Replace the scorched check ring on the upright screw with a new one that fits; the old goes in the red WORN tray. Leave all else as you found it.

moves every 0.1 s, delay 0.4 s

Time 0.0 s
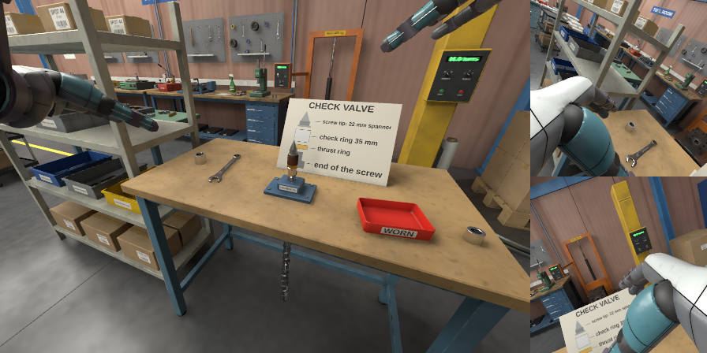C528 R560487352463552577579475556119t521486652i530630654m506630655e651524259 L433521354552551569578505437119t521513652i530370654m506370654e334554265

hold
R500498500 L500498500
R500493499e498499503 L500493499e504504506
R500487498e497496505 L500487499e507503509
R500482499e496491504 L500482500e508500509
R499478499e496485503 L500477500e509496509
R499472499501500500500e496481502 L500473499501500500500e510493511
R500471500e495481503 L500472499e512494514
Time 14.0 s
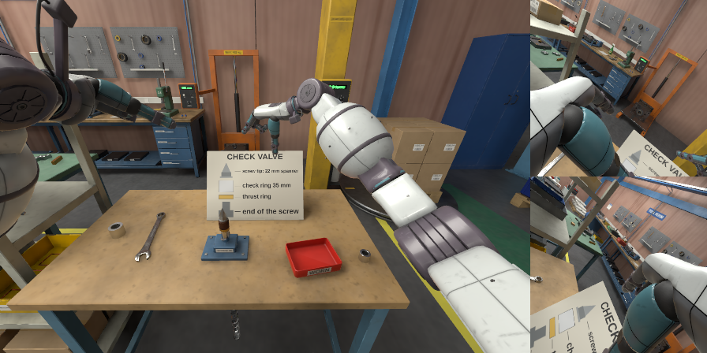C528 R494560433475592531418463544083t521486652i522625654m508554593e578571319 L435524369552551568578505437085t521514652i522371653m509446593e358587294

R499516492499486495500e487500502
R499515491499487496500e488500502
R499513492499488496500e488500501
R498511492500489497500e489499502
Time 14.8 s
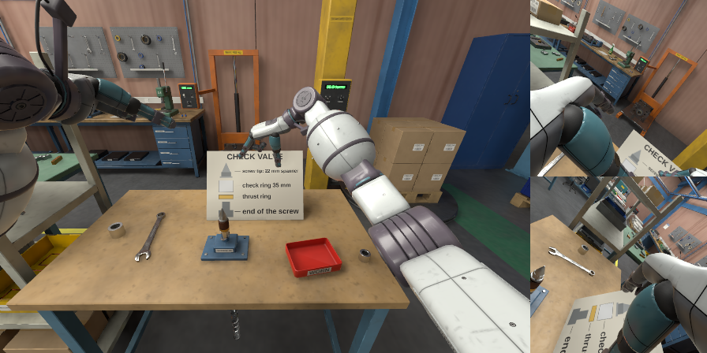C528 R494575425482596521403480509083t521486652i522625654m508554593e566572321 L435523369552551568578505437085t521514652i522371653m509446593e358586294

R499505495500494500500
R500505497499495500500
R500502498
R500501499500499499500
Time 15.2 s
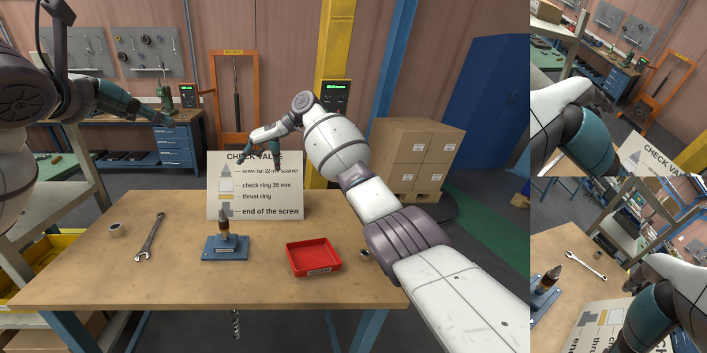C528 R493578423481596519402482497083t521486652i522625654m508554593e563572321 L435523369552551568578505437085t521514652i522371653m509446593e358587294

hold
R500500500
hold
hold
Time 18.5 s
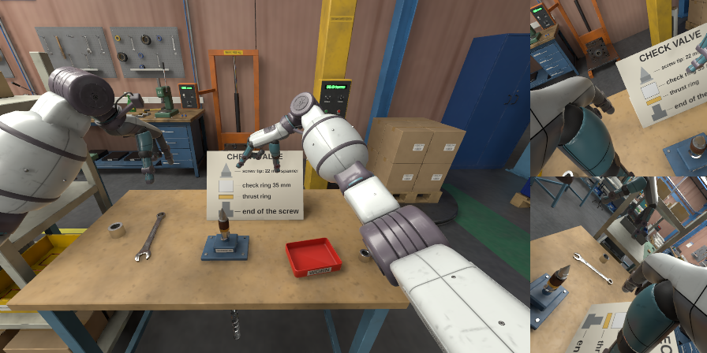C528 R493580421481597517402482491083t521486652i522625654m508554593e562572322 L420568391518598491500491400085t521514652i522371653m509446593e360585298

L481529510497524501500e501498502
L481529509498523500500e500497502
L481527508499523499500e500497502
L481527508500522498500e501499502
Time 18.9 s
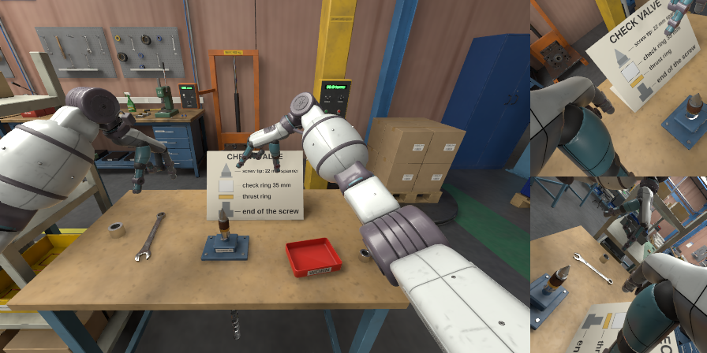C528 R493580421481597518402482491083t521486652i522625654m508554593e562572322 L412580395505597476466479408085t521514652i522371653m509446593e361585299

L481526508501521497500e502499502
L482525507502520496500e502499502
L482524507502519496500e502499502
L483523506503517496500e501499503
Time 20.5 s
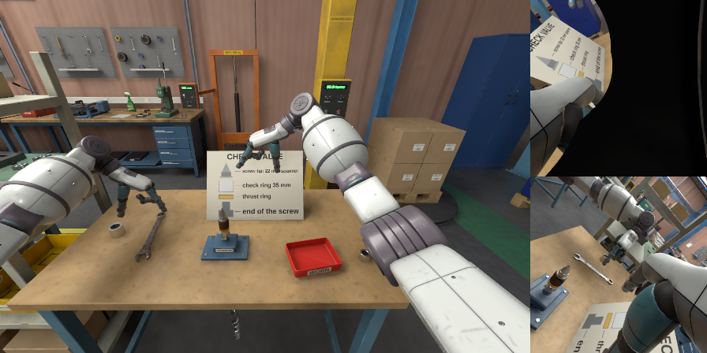C528 R493580421481597517402482491083t521486652i522625654m508554593e562572322 L386617406500599489403498478085t521514652i522371653m509446593e364583302

hold
hold
hold
hold
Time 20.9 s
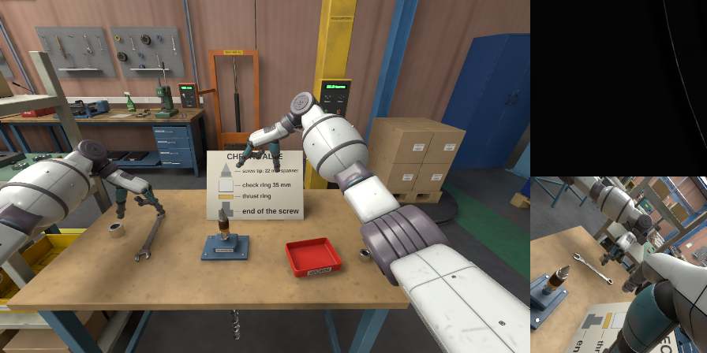C528 R493580421481597518402482491083t521486652i522625654m508554593e562572322 L384620407503600493401502484085t521514652i522371653m509446593e364582302

R500502500i500499500 L500502500i500502501
R500509500t500503501i500496500 L500508498503500500500t500496501i500511502
R500518500t500507501i500494500 L501515496505500501500t500493502i500514502
R500524500499500501500t500510501i499494499 L500523493508500501500t500491501i500514501
R499525500t500510500i500493498 L501526492509500501500t500490500i500511500
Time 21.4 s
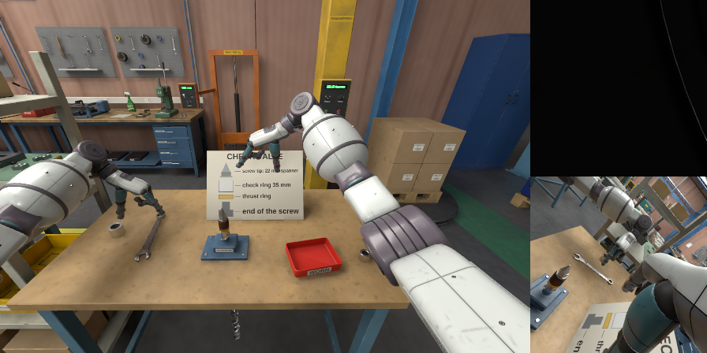C528 R493580421481597517402482491083t521486652i522625654m508554593e562572322 L383620407503600494401502485085t521514652i522371653m509446593e363582302

R500520500t500510500i500493499 L500525492509500501500t500489500i500510500
R499514500t500510500i500492500 L501521493508500501500t500490500i500510494
R501507500t500511500i500491500 L501516495506500500500t500490500i501510489
Rt500511500i500489500 L501511496504500500500t500491498i502509484
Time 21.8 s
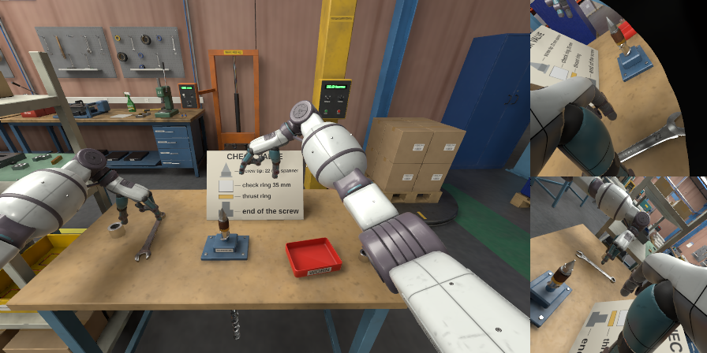C528 R493587421480597517402482491068t522495653i521614655m508554593e562576321 L383627405502600502401502485068t522505654i522387655m509446593e360586297

Rt500511500i500489500 L501506498t500490493i502508487
R500501500t500511500i500489500 Lt501490486i501503492
Rt500510500i501490500 Lt502490482i501504497
Rt500510500i500495500 Lt502491487
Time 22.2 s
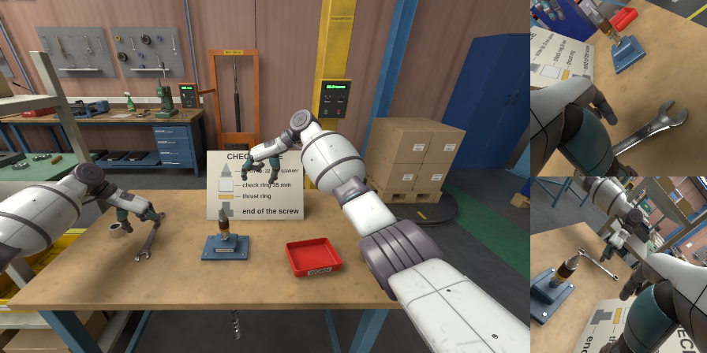C528 R493592421480597517402481491050t522508653i522604654m508554593e562579320 L384635403500599512401502485047t522492653i523403646m509446593e356591288

Rt500509500i500495500 Lt501496494
Rt500502500i500495500m500500499 Lt500497498
Rt501511498i502483497m500500497
Rt500501500i500499500m500501500 L500501501t500502502
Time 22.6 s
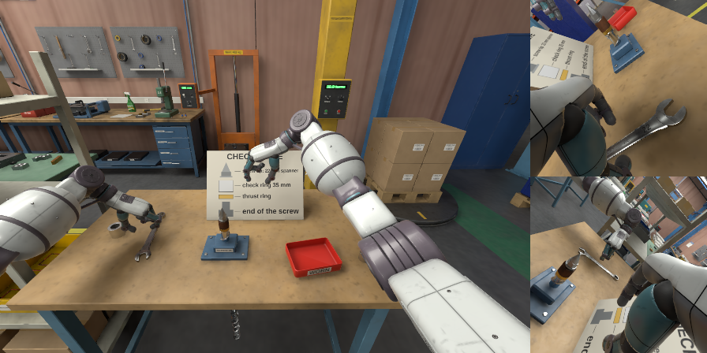C528 R493592421480597517402481491030t522522653i522590655m508554593e562579320 L384636403500599512401502485029t524478637i525409635m509446593e355592287

Rt500503500i500499500m500500501 L500502502498500499500t500498499i500504499m500500498
Rt499497501i499508501 L502504504495501498500t500498500i500501500m500500499
L503507506492501496500
R500500501 L504510508490501496500m500500501
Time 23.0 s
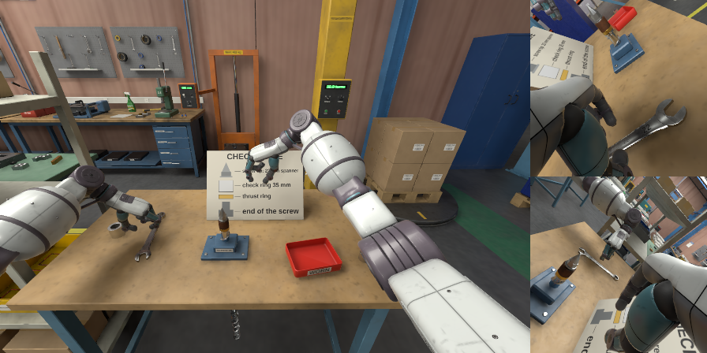C528 R493592421480597517402481491014t522531652i523579653m508554591e562579320 L384636403500599512401502485025t524474633i525411635m509446593e355592287

L503512508490501496500
L503512506492501497500
L502512503
L501509502498500500500
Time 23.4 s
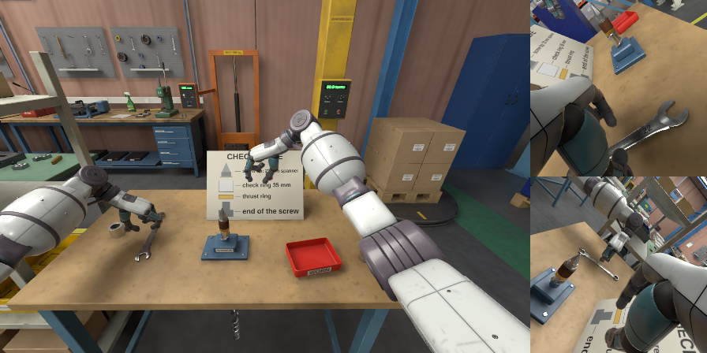C528 R493592421480597517402482491020t521530653i523586654m508554593e562579320 L385638404505600505401505486023t524472633i525412635m509446592e359592292

L500506500
hold
hold
hold
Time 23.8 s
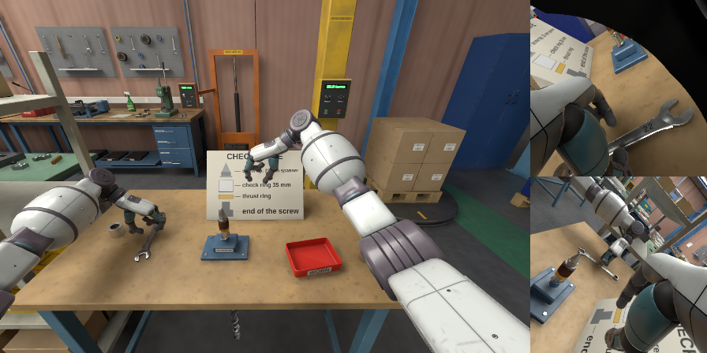C528 R492592421480597517402482491020t521529653i523587654m508554593e562579319 L386642406508600495401508486023t524472634i525412635m509446593e366592300

hold
L500501500
L500503500
L500504500
L500504500
L500504500
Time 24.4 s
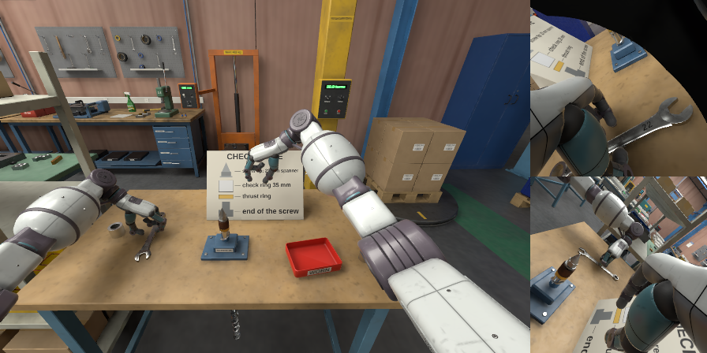C528 R492592421480597517402481491020t521529653i523587654m508554593e562579320 L386644406508600495401507486023t524472634i525412635m509446593e367592301

L500504500
L500504500
L500504500
L500504500
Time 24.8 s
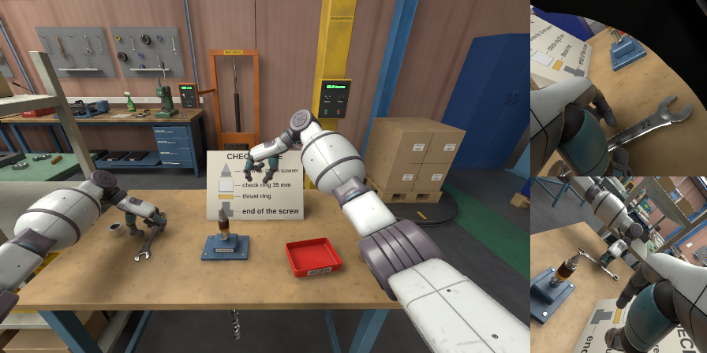C528 R493592421480597517402481491020t521529653i523587654m508554593e562579320 L386645406508600495401507486023t524472634i525412635m509446593e367593301

L500504501
L500504501
L500504500
L500500500
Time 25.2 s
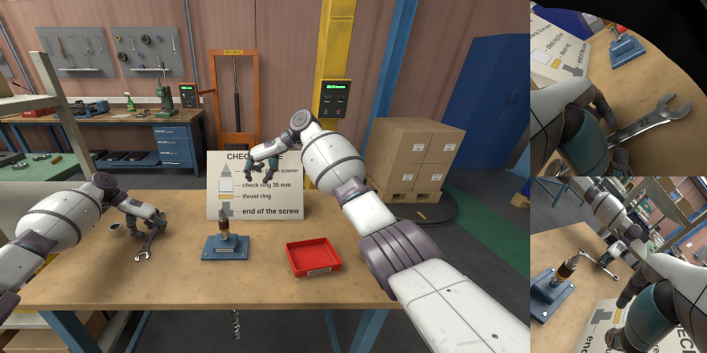C528 R492592421480597517402482491020t521529653i523587654m508554593e562579320 L386647406508600495401507486023t524472634i525412635m509446593e368593301

Lt500501500
hold
hold
hold
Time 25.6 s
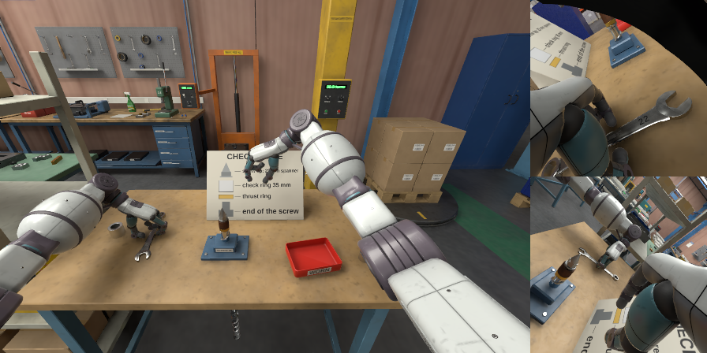C528 R492592421480597517402481491020t521529653i523587654m508554593e562579320 L386648406508600495401507486022t524472633i525412635m509446593e368594301

hold
L500498500
L500497500
L500497500
hold
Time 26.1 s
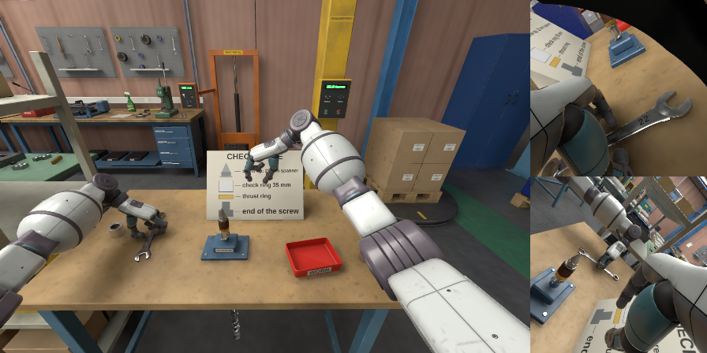C528 R492592421480597517402481491020t521529653i523587654m508554593e562579320 L386648406508600495401507486023t524473633i525412635m509446593e368594301

hold
hold
L499500499
L498500498
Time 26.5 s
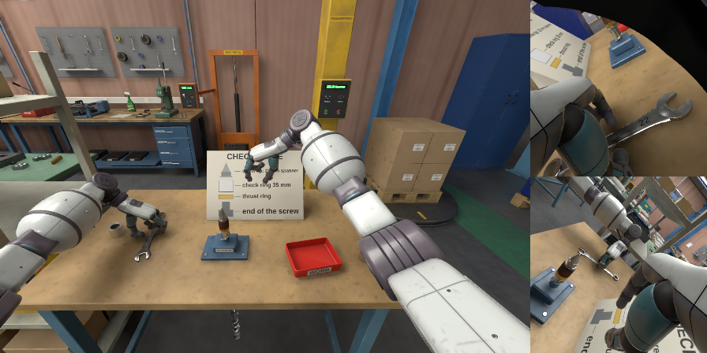C528 R492592421480597517402481491020t521529653i523587654m508554593e562579320 L386647406508600495401507486023t524473633i525412635m509446593e368593301

L498501498
L499502499499500500500
L500504499
L500504500
L500505500
L500500500
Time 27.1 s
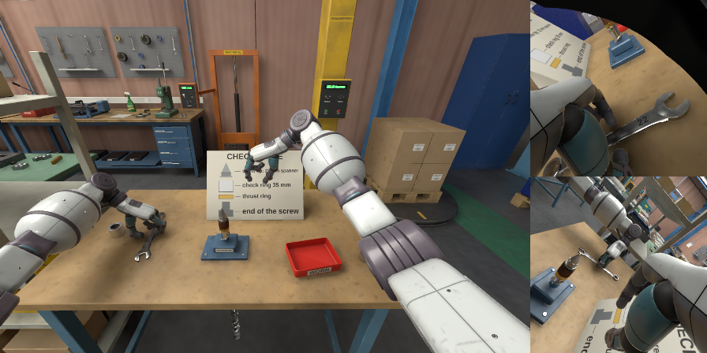C528 R493592421480597517402481491020t521529653i523587654m508554593e562579320 L386647406508600495401507486023t524473633i525412635m509446593e367594300

Lt500500501
hold
hold
hold
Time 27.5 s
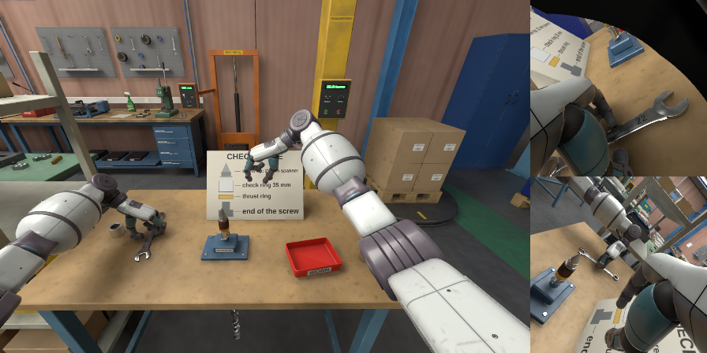C528 R492592421480597517402481491020t521529653i523587654m508554593e562579320 L385648405508599494401507486023t524473633i525412635m509446593e368594301

hold
Lt500497500i500502500
Lt500495500i501505500
Lt500495500
Li501505500
Lt500498500i500505501
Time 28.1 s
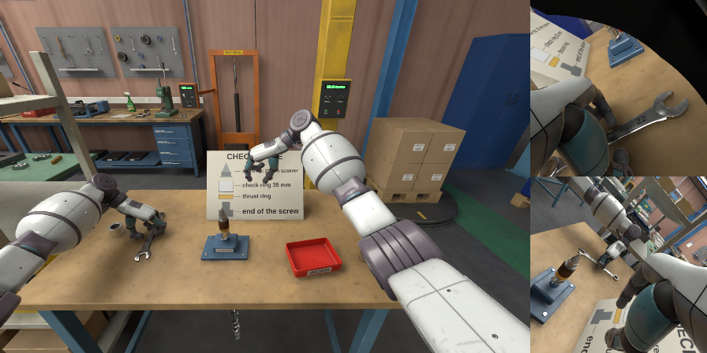C528 R492592421480597517402481491020t521529653i523587654m508554593e562579320 L385648405508599494401507486023t524473634i525412635m509446593e368594301

Lt500498500i499500500
Lt500498500
Lt500497500i500498500
Lt500497500i500499500
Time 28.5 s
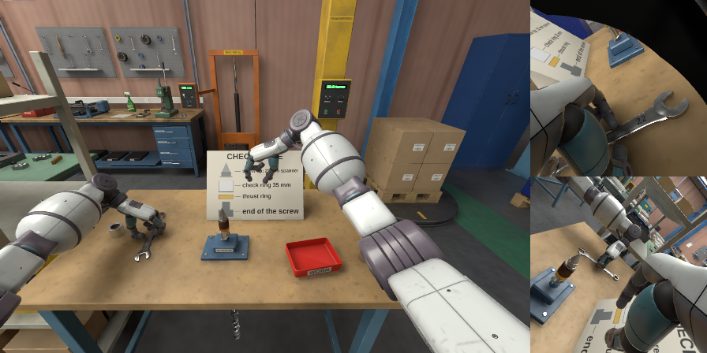C528 R492592421480597517402481491020t521529653i523587654m508554593e562579320 L385648405508599494401507486015t524467634i526417635m509446593e368594301

Lt500497500
Lt500497500
hold
hold
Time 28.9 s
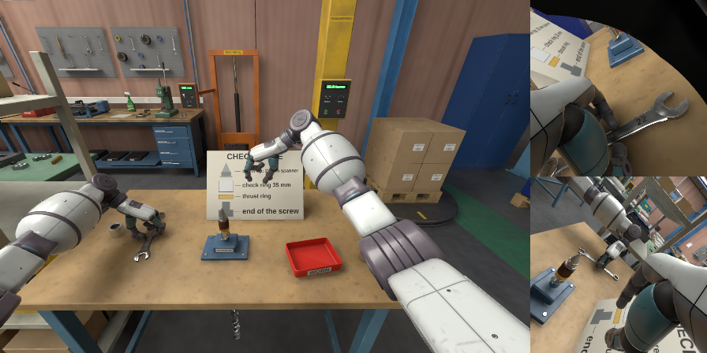C528 R493592421480597517402481491020t521529653i523587654m508554593e562579320 L385648405508599494401507486012t524464634i526417635m509446593e368594301

hold
Lt500499500
hold
Lt499503499i500502499
Lt500500499i501504499m500500497
Lt500499500i501503500m500500499
Lt500497500i500499500m500500501
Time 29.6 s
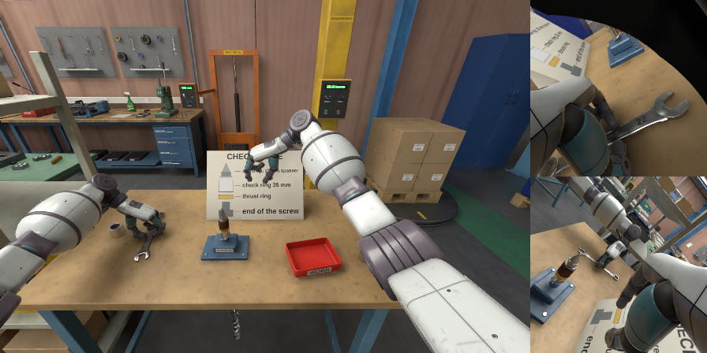C528 R492592421480597517402481491020t521529653i523587654m508554593e562579320 L385648405508599494401507486009t525461634i526417635m509446593e368594301

hold
Lt499498500i499499500m500500501
Lt500498500
Li500500501
Lt500498500
hold
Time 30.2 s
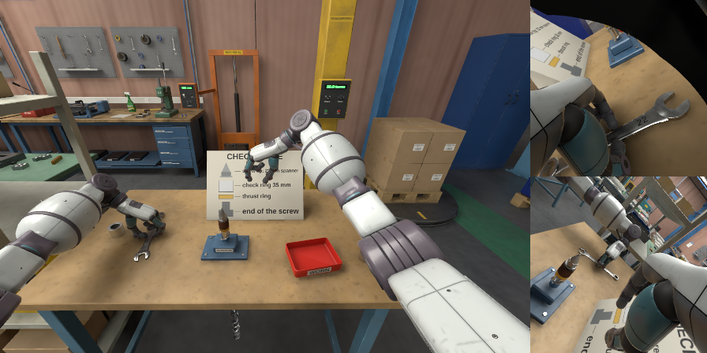C528 R493592421480597517402481491020t521529653i523587654m508554593e562579320 L385648405508599494401507486007t524459633i526418635m509446593e368594301

Lt500502500i500501500
Lt501500498i501504498m500500498
Lt501497497i501506497m500501496
Lt501496498i501506498
Lt500498500i500503500m500500496
L500499500i500503499m500500496
Lt500496499i500504499m500500496
Li501505498m500500496
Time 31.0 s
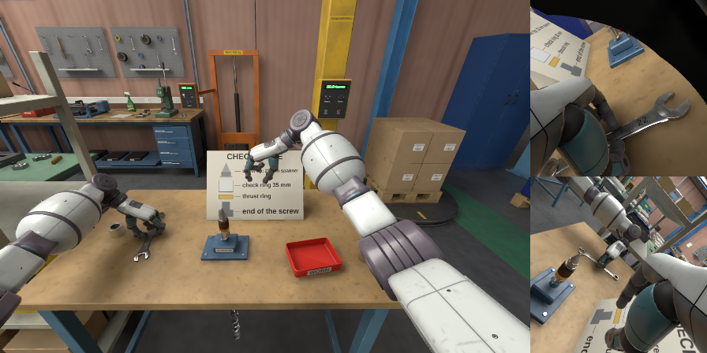C528 R492592421480597517402481491020t521529653i523587654m508554593e562579320 L385648405508599494401507486004t525458632i526420634m509446590e368594301

L500499500t501495498m500500496
Lt501494498i501506498m500500496
Lm500499497
L500498500m500499498
